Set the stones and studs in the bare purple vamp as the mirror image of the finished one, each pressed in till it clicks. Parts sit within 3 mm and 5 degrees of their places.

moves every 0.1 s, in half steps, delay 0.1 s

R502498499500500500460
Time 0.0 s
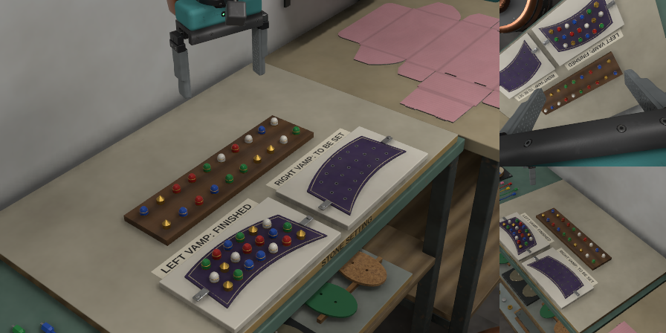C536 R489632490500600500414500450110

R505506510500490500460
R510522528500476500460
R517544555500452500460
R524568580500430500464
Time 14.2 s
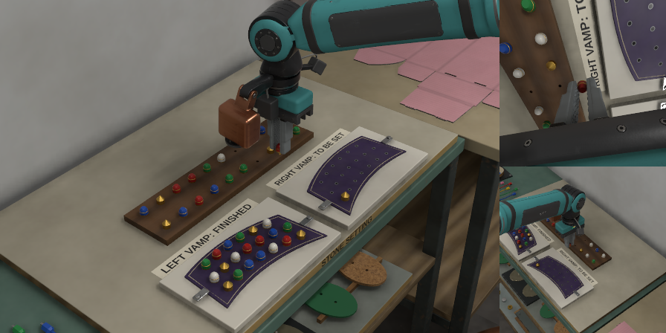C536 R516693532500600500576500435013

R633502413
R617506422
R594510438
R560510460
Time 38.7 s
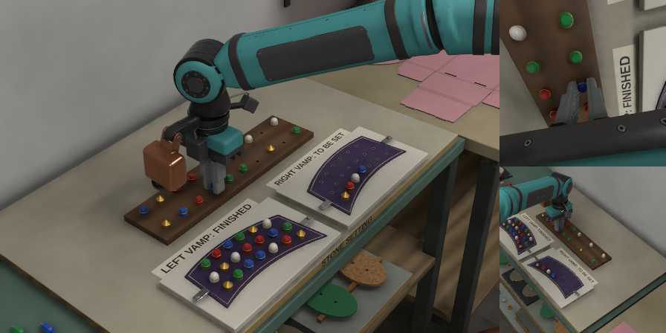C536 R481700518501600499576499435013

R590458519
R622474524
R646488529
R655494532
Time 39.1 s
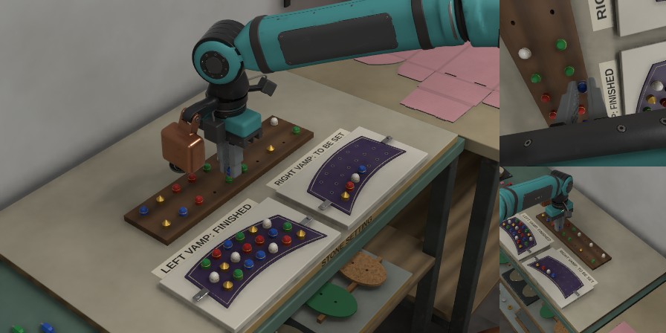C536 R491694520500600499576499435013

R658496531
R660498531
R660498531
R659498533
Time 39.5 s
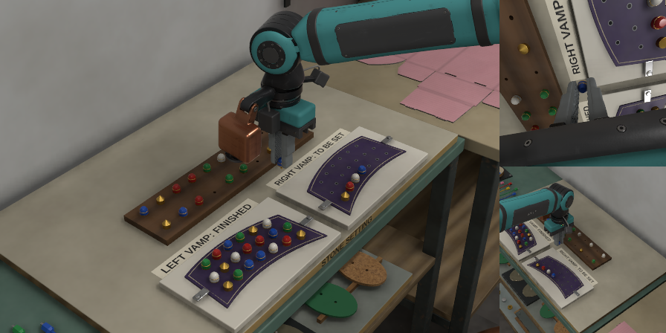C536 R517693526500600499576500435013

R659500533
R655502532
R636506526
R611508521
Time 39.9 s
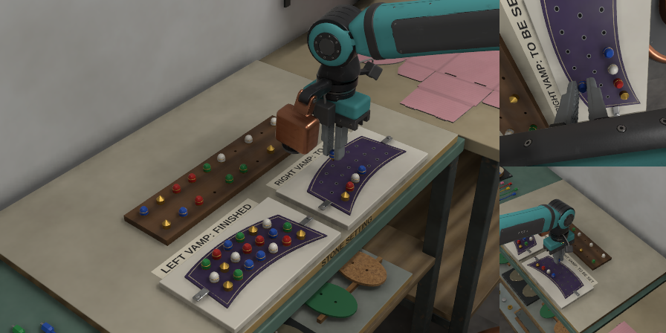C536 R538693531500600499576500435013

R571508513
hold
R516502503
hold
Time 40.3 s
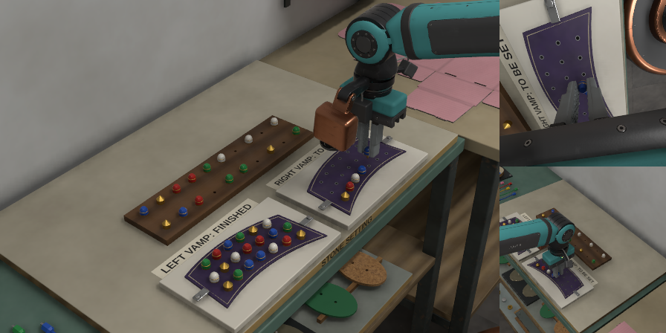C536 R552695533500600499576499435013

hold
hold
R501510498
R501524498
R501530498
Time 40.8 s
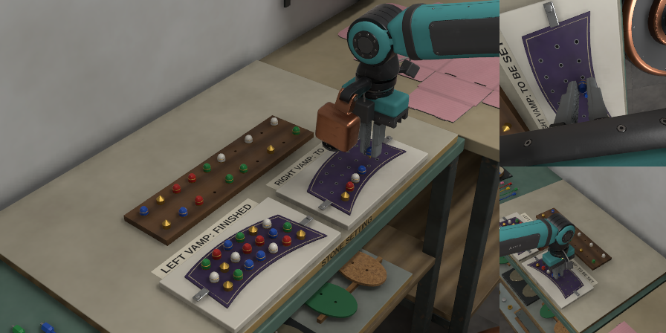C536 R552695534500600500576499435013

R501530498
R501522498
R502518499
hold
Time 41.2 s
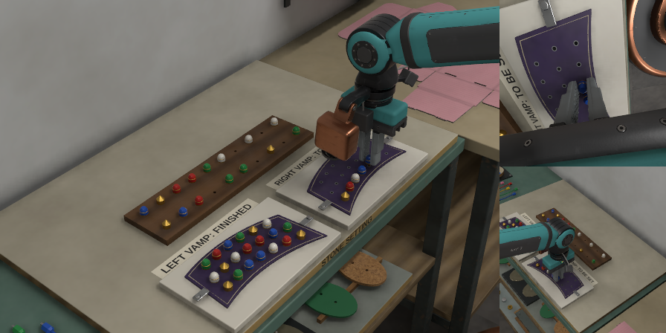C536 R552700534501600500576499435013

hold
hold
R500500500502500501510
R500500500502500501505
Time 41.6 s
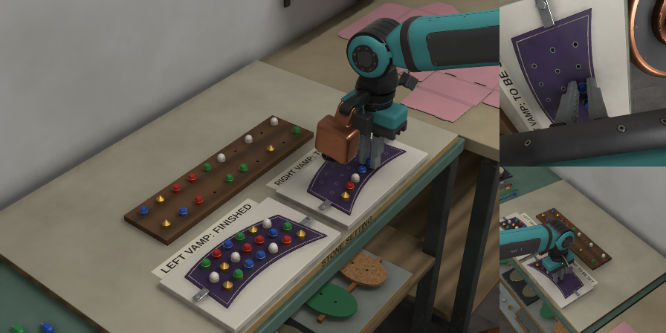C536 R552701534500600500576499435013

hold
hold
R502494499
R502482499
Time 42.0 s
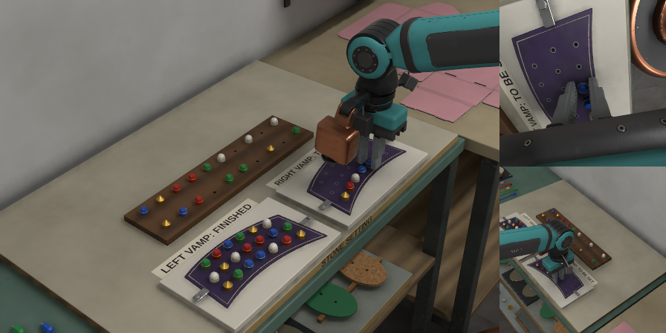C536 R552702534500600500576500435018

R502468499
R501466498
R501472498
hold
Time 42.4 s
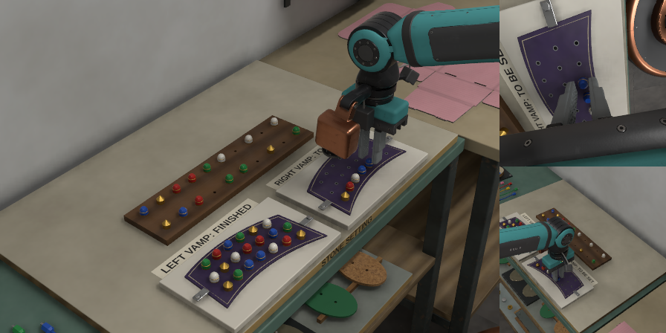C536 R552697534500600500576500435018

hold
hold
R502496499500500500482
hold
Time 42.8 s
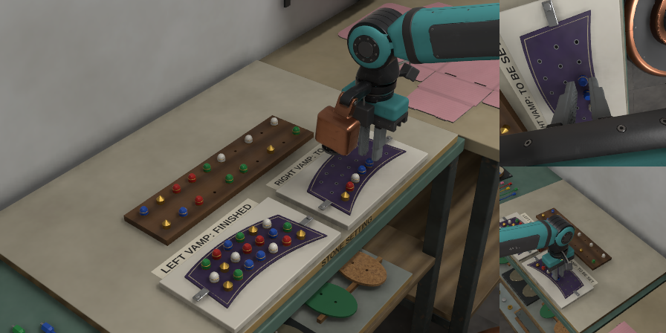C536 R552697534500600500576500435018

hold
hold
R501500498
R501508498
R501518498
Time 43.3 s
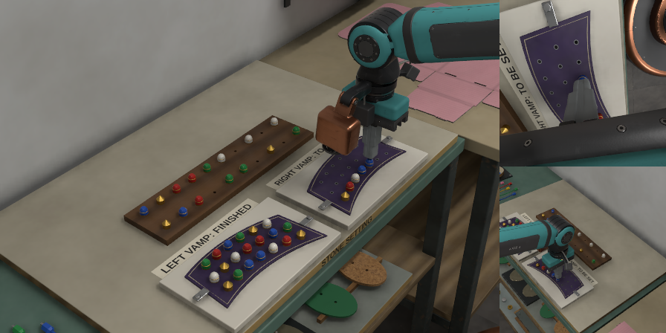C536 R552697534500600500576500435000

R500528500
R502534501
R502528499
hold
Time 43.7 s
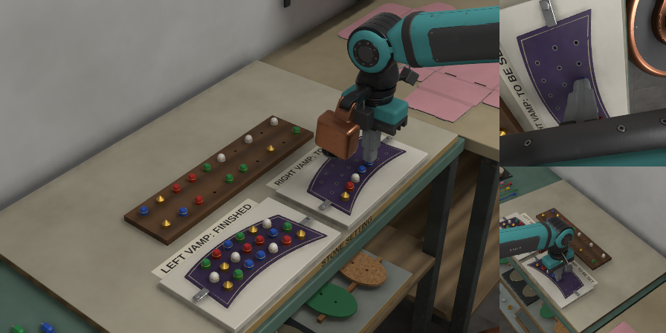C536 R552699534500600500576500435000

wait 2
R502504499
R499484502498500499526
R488474513
R468468530
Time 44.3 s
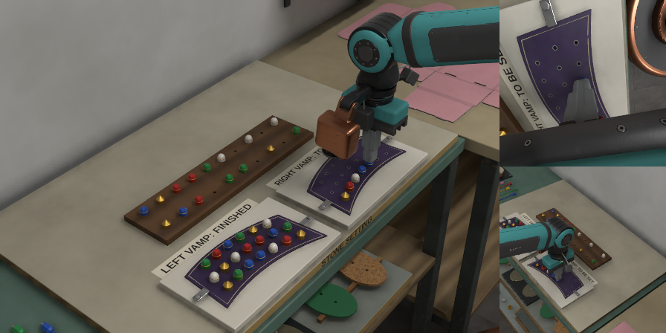C536 R552699534500600500576500435008

R442472554
R421484574
R406494589
R400498595
